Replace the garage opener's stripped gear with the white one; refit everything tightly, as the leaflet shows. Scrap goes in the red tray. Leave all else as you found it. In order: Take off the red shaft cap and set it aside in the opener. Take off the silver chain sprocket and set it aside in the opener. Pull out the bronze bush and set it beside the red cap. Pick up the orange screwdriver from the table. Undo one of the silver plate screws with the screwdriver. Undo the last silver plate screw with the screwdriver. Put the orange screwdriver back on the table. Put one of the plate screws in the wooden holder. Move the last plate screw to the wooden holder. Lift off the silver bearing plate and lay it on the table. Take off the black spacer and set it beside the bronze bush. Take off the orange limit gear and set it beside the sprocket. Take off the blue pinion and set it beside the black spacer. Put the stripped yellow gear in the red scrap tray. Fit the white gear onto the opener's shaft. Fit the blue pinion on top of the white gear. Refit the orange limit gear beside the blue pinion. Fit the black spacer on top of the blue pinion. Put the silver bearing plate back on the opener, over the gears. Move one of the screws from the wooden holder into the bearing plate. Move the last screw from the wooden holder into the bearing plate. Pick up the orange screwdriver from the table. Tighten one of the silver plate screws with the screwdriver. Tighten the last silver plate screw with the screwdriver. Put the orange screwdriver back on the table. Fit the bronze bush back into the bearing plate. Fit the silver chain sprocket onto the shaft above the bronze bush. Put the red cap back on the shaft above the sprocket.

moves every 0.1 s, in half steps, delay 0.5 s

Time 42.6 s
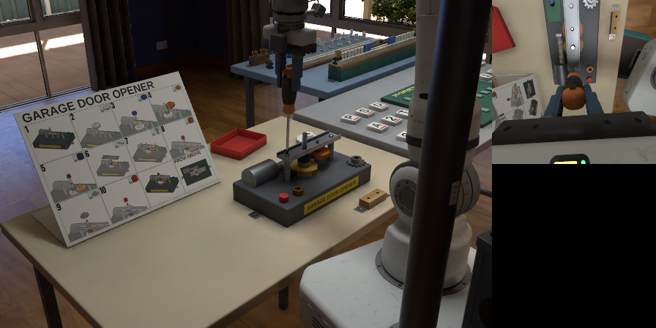C526 R516590530500600500584500446031e565507455

R500500500499612502500
R500500500499614502500
R500500500497614501500
R500500500498614499500
R500500500498612499500
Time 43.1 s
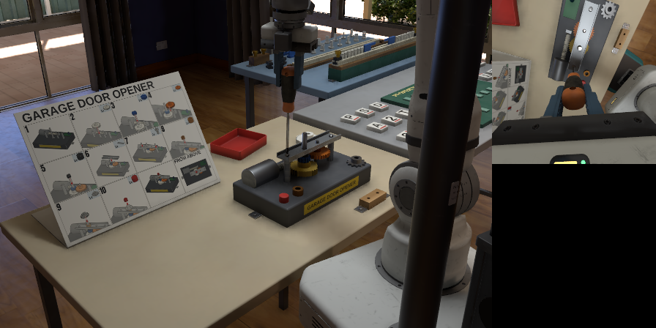C526 R516589530500600500579500439031e566507455

R501498498500612500500
R500498500499614502500
R498500499499614502500
R500500500500614500500
R500500500500612500500
